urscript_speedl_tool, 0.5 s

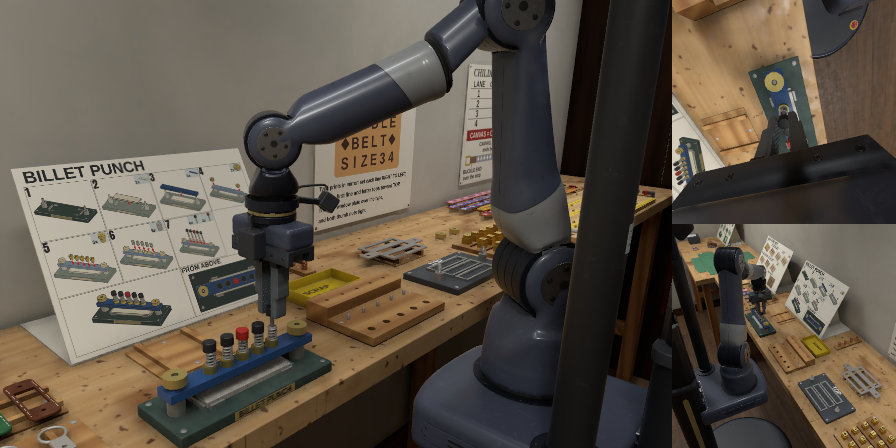R -78 304 708, 0 100 0, 74 0 -67, 15. Base. Camera 413, 1 26 97, 100 -3 0

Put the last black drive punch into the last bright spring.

speedl(in_tool([0.000, 0.000, 0.032, 0.00, 0.00, 0.00]), a=5)
rq_move(255)
set_base([0.000, 0.000, 0.000])
